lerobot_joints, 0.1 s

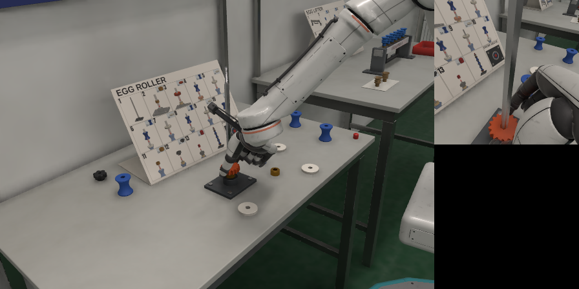R joints -35 27 109 -78 67 151, 639 172 66, 50 5 -86, 10 -99 0, 28, tips 22 33 176, 21 102 178, 9 64 89, -14 61 79, -31 59 72. Torso joints 405. Base. Camera 99 982 617, 52 -73 -44, -83 -56 -5
{"j1.pos": -34.7, "j2.pos": 27.3, "j3.pos": 109.1, "j4.pos": -77.7, "j5.pos": 67.2, "j6.pos": 151.0, "grip.pos": 21, "thumb_x.pos": 22.3, "thumb_y.pos": 33.4, "thumb_z.pos": 176.5, "index_x.pos": 21.4, "index_y.pos": 102.3, "index_z.pos": 178.4, "middle_x.pos": 9.2, "middle_y.pos": 63.6, "middle_z.pos": 89.3, "ring_x.pos": -14.2, "ring_y.pos": 60.9, "ring_z.pos": 79.4, "little_x.pos": -31.0, "little_y.pos": 59.3, "little_z.pos": 72.4, "t1.pos": 405.0, "forward.pos": 0.0, "left.pos": 0.0, "turn_left.pos": 0.0}

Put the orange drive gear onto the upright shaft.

{"j1.pos": -34.8, "j2.pos": 27.6, "j3.pos": 108.7, "j4.pos": -77.4, "j5.pos": 67.2, "j6.pos": 150.7, "grip.pos": 10, "thumb_x.pos": 22.8, "thumb_y.pos": 41.0, "thumb_z.pos": 175.0, "index_x.pos": 22.4, "index_y.pos": 91.9, "index_z.pos": 176.4, "middle_x.pos": 9.2, "middle_y.pos": 63.6, "middle_z.pos": 89.2, "ring_x.pos": -14.4, "ring_y.pos": 61.4, "ring_z.pos": 79.0, "little_x.pos": -30.4, "little_y.pos": 59.3, "little_z.pos": 72.4, "t1.pos": 404.9, "forward.pos": 0.2, "left.pos": 0.1, "turn_left.pos": 0.0}
